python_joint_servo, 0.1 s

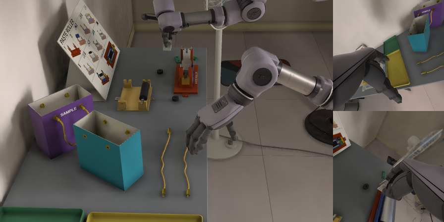R joints 1 17 88 -18 -102 108, 362 -489 165, 0 0 -100, -37 -93 0, 15, tips 15 30 124, 22 60 125, 5 60 125, -12 43 56, -28 40 51. L joints -12 18 131 12 -81 12, 400 320 287, 0 0 -100, -100 0 0, 96, tips 15 12 123, 26 -105 124, 5 -106 125, -16 -106 122, -40 -102 103. Torso joints 663. Base. Camera 672 1234 1041, -14 -81 -57, -98 19 -3
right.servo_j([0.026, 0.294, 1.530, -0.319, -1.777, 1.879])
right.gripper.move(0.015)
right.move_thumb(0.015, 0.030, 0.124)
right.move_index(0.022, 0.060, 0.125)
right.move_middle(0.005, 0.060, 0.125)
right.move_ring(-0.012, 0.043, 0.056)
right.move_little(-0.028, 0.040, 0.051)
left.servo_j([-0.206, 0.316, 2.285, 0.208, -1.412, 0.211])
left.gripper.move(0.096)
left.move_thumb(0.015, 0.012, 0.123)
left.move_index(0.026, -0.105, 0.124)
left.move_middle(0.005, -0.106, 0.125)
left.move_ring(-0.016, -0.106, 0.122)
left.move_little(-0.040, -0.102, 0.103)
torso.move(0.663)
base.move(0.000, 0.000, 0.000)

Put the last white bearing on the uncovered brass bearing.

right.servo_j([0.009, 0.272, 1.556, -0.342, -1.784, 1.874])
right.gripper.move(0.001)
right.move_thumb(0.016, 0.037, 0.123)
right.move_index(0.022, 0.056, 0.124)
right.move_middle(0.005, 0.058, 0.124)
right.move_ring(-0.012, 0.043, 0.057)
right.move_little(-0.027, 0.040, 0.052)
left.servo_j([-0.208, 0.320, 2.285, 0.210, -1.411, 0.213])
